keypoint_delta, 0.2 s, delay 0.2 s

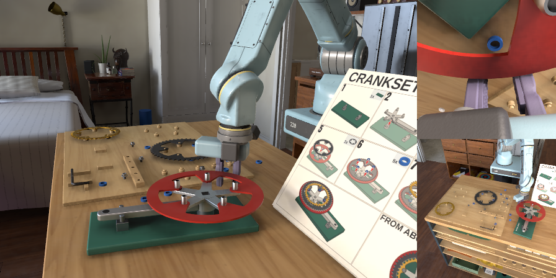R 53 291 667, -1 100 -1, -95 0 31, 22. Base. Camera 1156, 0 29 96, 100 -1 0

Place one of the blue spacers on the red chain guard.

R499522500499500500499500501 B500500500
